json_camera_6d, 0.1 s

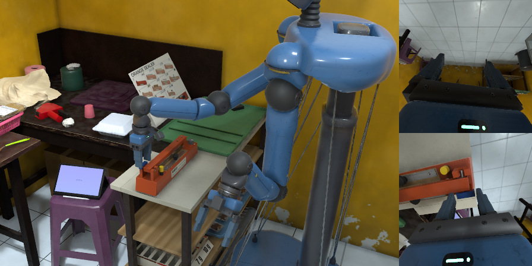R -213 105 1578, -2 90 44, -43 39 -81, 49. L 35 298 1223, -37 93 -3, 78 29 -55, 94. Base. Camera 932, 2 -89 -45
{"right": {"position": [-0.213, 0.105, 1.578], "rotation": [0.904, 0.208, -0.373, -0.426, 0.393, -0.815], "gripper": 0.049}, "left": {"position": [0.035, 0.298, 1.223], "rotation": [0.503, 0.224, 0.835, 0.781, 0.295, -0.550], "gripper": 0.094}, "base": [0.000, 0.000, 0.000]}

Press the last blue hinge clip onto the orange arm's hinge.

{"right": {"position": [-0.213, 0.092, 1.571], "rotation": [0.904, 0.208, -0.373, -0.426, 0.393, -0.815], "gripper": 0.049}, "left": {"position": [0.035, 0.298, 1.223], "rotation": [0.503, 0.224, 0.835, 0.781, 0.295, -0.550], "gripper": 0.094}, "base": [0.000, 0.000, 0.000]}
